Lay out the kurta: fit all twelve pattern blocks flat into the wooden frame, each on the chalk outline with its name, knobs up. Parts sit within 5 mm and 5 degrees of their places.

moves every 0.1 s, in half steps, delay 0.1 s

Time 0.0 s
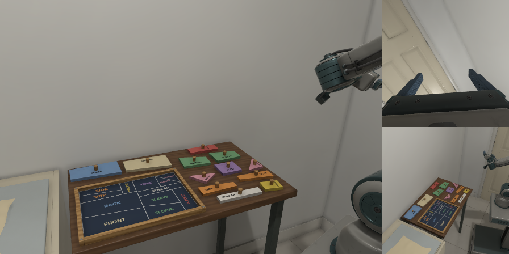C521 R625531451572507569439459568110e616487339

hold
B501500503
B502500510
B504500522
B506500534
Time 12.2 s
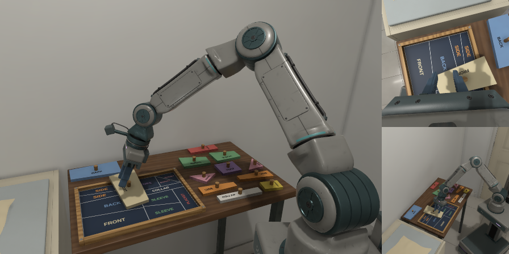C521 R449618435464593491475499597036e542514427

R500498506500516500500
R502498514500536500500
R502498521499554503500
R502500527499566503500
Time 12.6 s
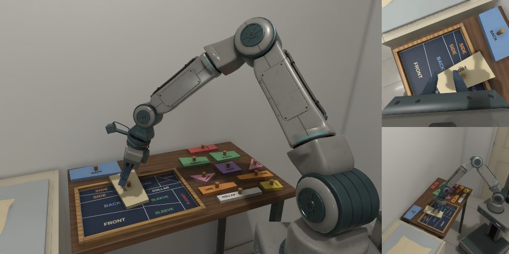C521 R449618437462593500498500600036e539509421

R504500531501574502500
R504498531501578502500
R506500530501578502500
R508506531501576502500
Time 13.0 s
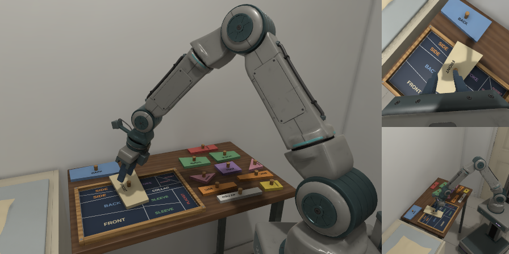C521 R450618443465592517544500590036e531504409

R507512527501568502500
R506520519501552502500
R505524513500536500500
R503522507502518499500
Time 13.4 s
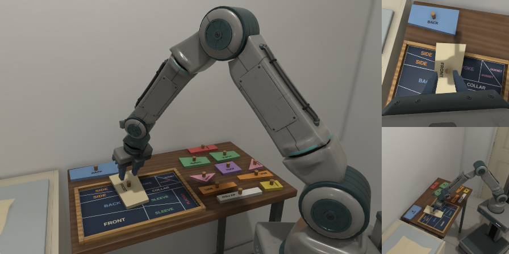C521 R451621448475592531578500562036e519505396

R501516504
R502508499500500500500
hold
R500500500
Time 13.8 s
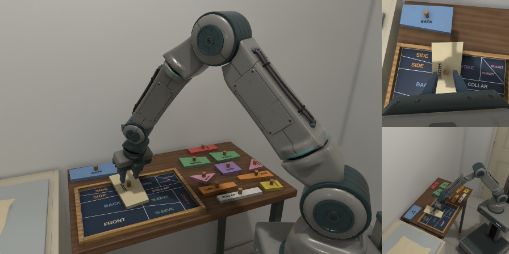C521 R451624449477592532581500558036e515507394

hold
R499504503
R499514503502500499500
R498522505
R496526506501500497500
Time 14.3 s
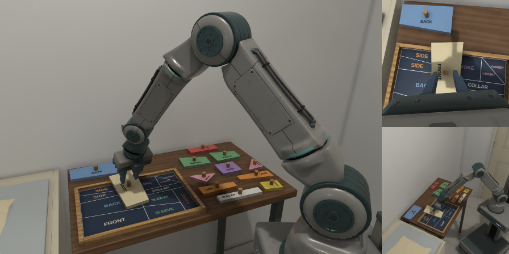C521 R451625449477592533581500558036e514507394

R497522508
R498514505
R499508503
hold
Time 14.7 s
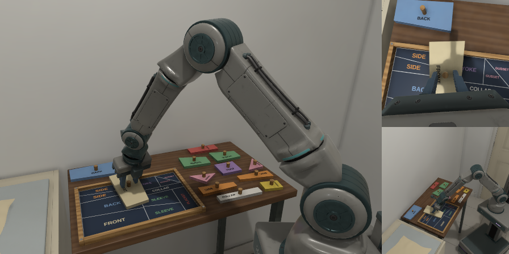C521 R451629450478592533581498558036e511510395

hold
R499498498501500502464
hold
R500500500500500500500
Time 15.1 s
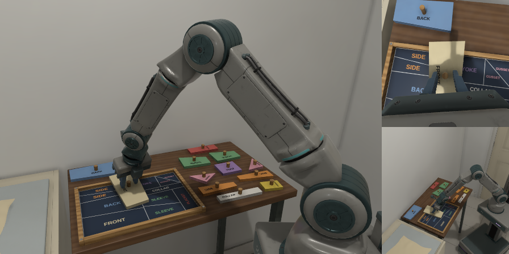C521 R450629450477591534581499558014e511511395

hold
hold
R500500500
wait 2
R500488500
R500472500
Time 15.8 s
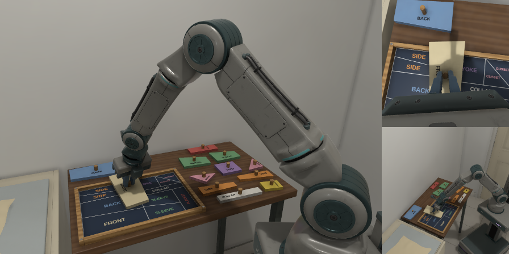C521 R451629450477592533581499558014e511510395

R500454500
R502448499
R499452496500494500500
R499464487500484500500
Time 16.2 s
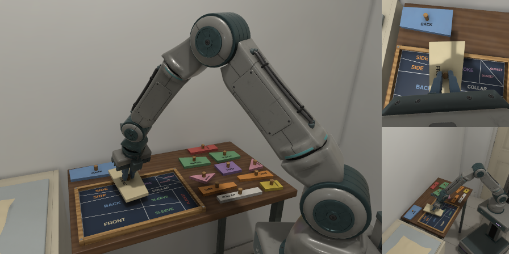C521 R451620450477592533581499559014e517506394

R495480467499466498500
R494492448497446499500e547486537
R493500429497426497500e557492557
R494500421497414497500e562500568
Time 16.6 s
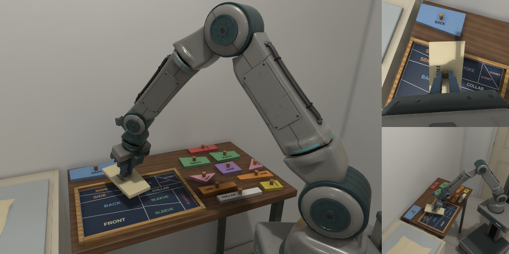C521 R449617442470592524560499580014e526502400

R493500412497410497500e557510572
R493500412496410495500
R495500413498410494500
R497502417498414494500
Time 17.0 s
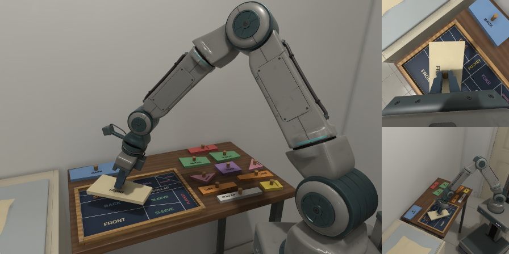C521 R448617425465593500500500600014e536505414

R498510432499430496500
R499518451499448498500
R500528474500470500500
R499534487500488500500
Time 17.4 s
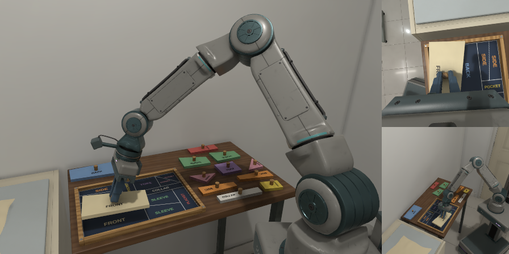C521 R448619412470594484455501590014e536512422

R501532497
R500524500
R500512500500500500500
R500504500
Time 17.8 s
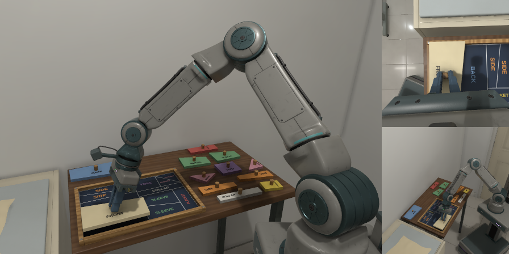C521 R448625411470594483453501588014e533514423

hold
hold
R500500500
R500506500
R501510502
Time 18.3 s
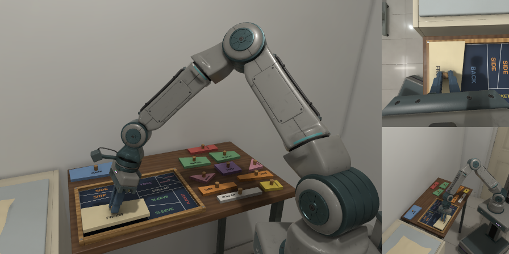C521 R448626411471594483453501588014e533514423

R501512502
R500510500
R500510500
R499510498
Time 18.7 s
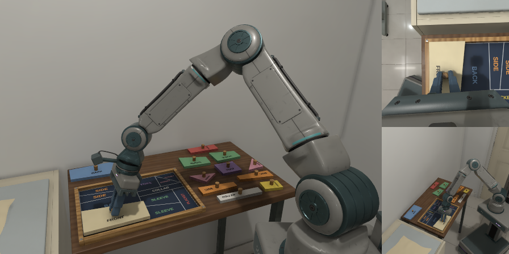C521 R448628411471594483453501588014e532516424

R498510494
R498508494
R499506496
R499506496
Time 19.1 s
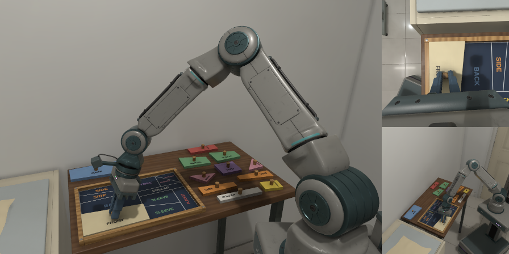C521 R448630411471594483453501588014e531516424

R499506496
hold
hold
R499502498500500500511
hold
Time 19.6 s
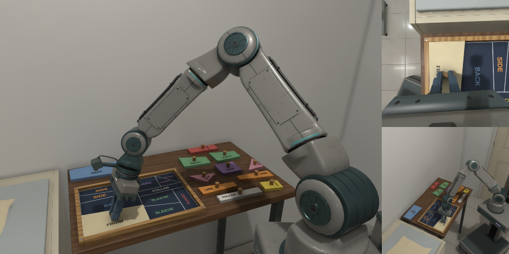C521 R448631411471594484453501588014e530517424

hold
R500500500
hold
hold
R500488500
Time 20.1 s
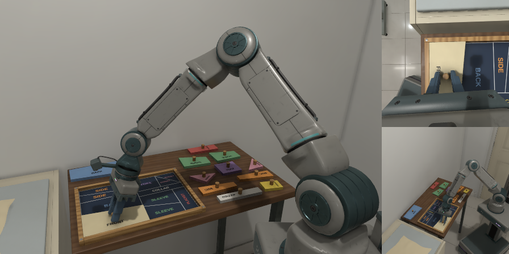C521 R448631410471594484453501588025e530517424

R501474502
R497458508500502500500
R489452522500508500511
R473456550499520503500e512496504
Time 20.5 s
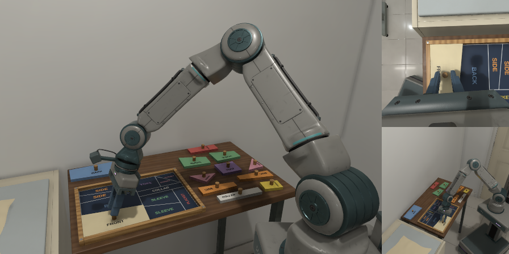C521 R447624412470594484455501589025e533514423

R459466579499534503500e499508509
R446482608499546503500e482520509
R437494622500552504500e466530507
R434500630500554504500e455538507
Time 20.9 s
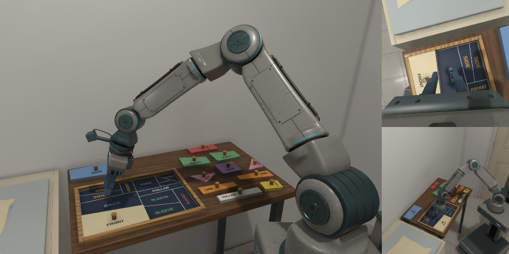C521 R436619432465593493484501599036e530517424

R435500632500554506500
R435498632502554506500
R437500631502556506500
R437506627502554506500
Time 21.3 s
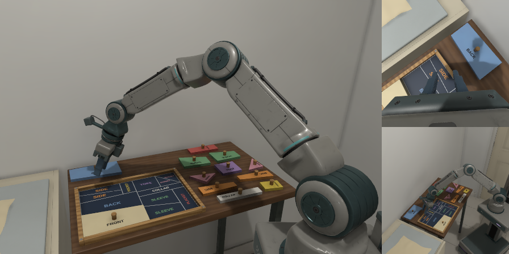C521 R422619460462592508522501597036e519528425

R441516621502550506500
R453524597503540503500
R467530567503530503500
R482528535503516501500
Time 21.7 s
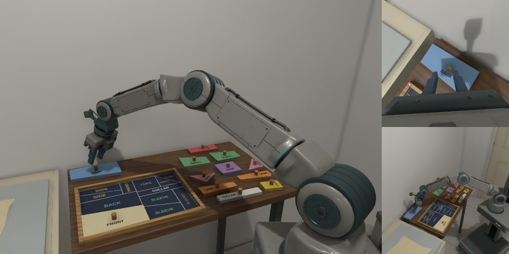C521 R412624480465591519550501587036e506546426

R493522514503506501500
R499512503
hold
R500500500
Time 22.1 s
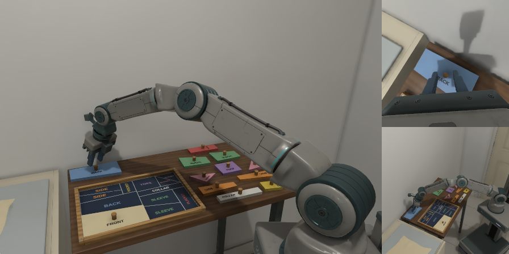C521 R411627482465591521552500585036e505549426

hold
R500502500
R500512500
R500522500
R500526500
R500524500
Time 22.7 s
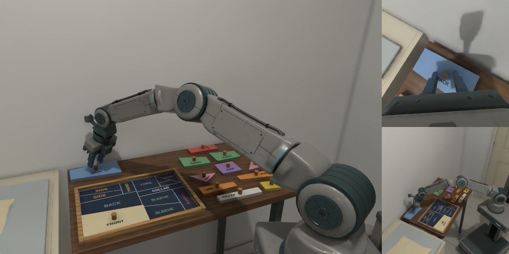C521 R411630482465591521552500585036e504551426

R500516500
R500508500
R500504500
hold
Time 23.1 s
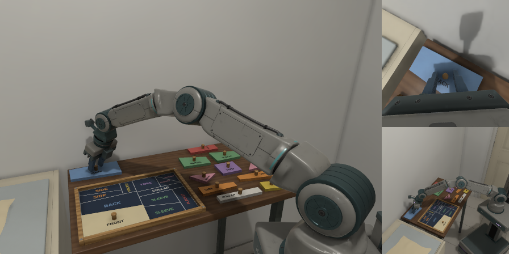C521 R411633482465591521552500585036e504552426

hold
R499500498498502501464
hold
R500500500500500500500
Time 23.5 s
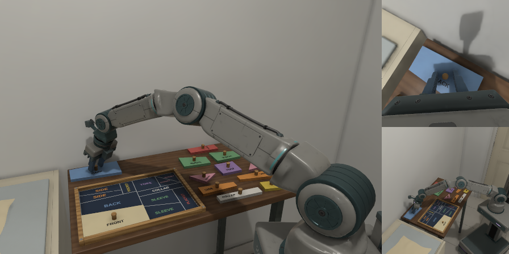C521 R411633482465591521553501585016e504552426

hold
hold
hold
R502484499
R502468499
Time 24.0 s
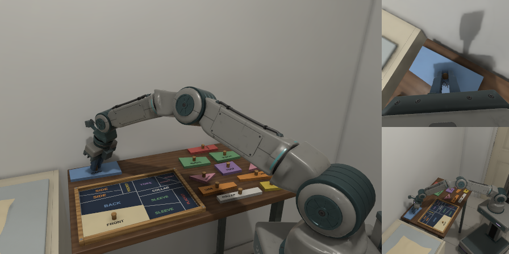C521 R411633482465591521552501585014e504552426

R504448494
R510438483
R524442458
R540456432500502500500e538400476
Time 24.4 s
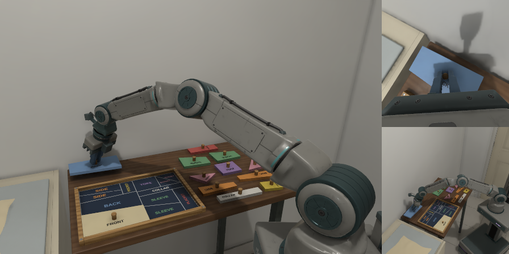C521 R412624480465591521552501585014e506545425

R552476410
R559490396500502500500
R564500390499502498500
R565502388497504499500
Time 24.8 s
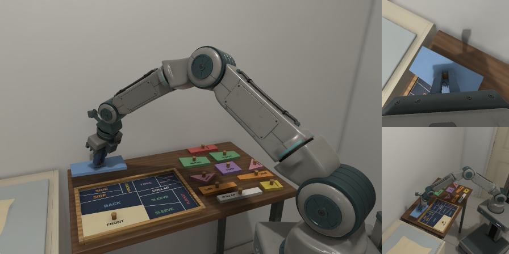C521 R422618464464591522554500584014e514524417

R564502390
R561502395499502498500
R549508413499502498500
R535518436
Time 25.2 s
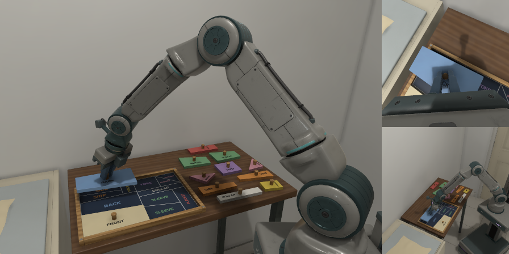C521 R437618439465591523556500583014e519506399

R519528467
R507534486
R503532497
R502524499
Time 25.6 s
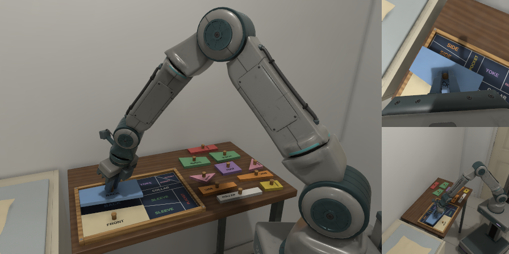C521 R441623433466591523556500583014e517506396

R500512500
hold
hold
hold
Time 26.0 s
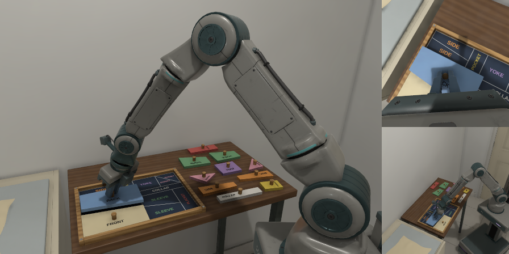C521 R441627432466591523556500583014e515508396

hold
R500504500
R500508500
R500510500
R502510499
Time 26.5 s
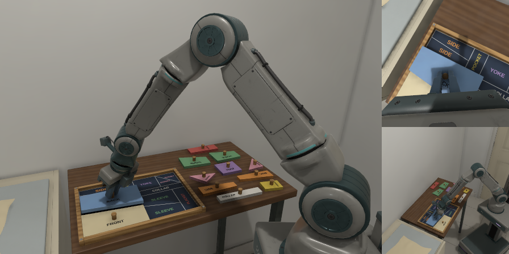C521 R441628432466591523556500583014e514508396

R500510496
R498508494
R498506494
R499506496
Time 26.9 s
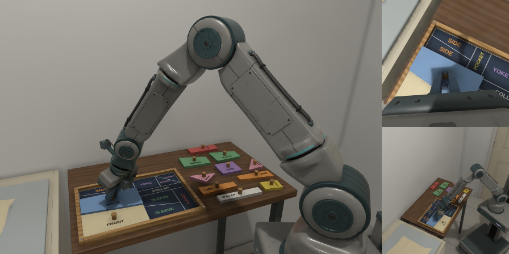C521 R441630432466591523556500583014e513509395

R499506498
R499506498
hold
hold
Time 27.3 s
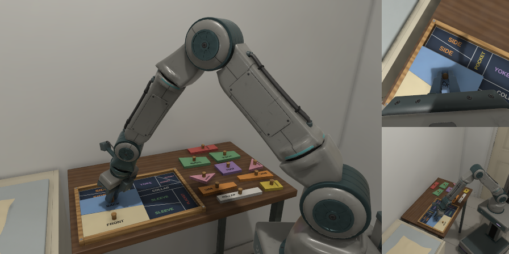C521 R441631432466591523556500583014e512510395

R499500498
hold
R499500498500500500511
hold
hold
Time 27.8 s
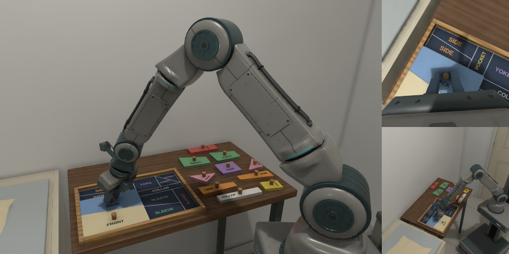C521 R440631431466591523556500583025e512510395

hold
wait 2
R500488500
R503474501
R510458503
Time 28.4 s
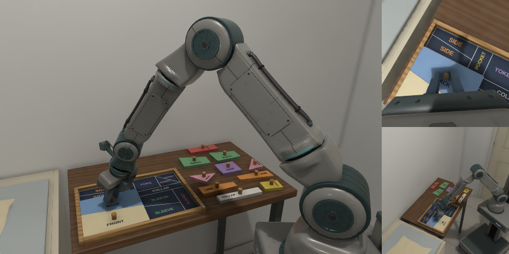C521 R441629431466591523556500583025e513509395

R522450506500502500511
R549452515499504498500
R578464522497506497500
R605480531497508497500
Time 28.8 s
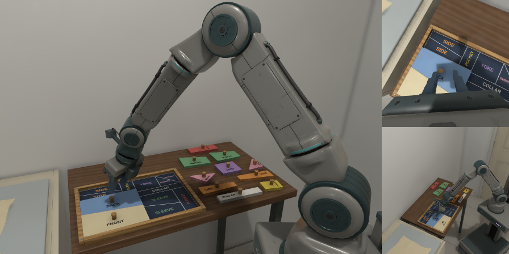C521 R448621433467591523558500582036e520503395

R623494537497510497500
R631500536499512496500
R632502537499512496500
R631502536499510496500
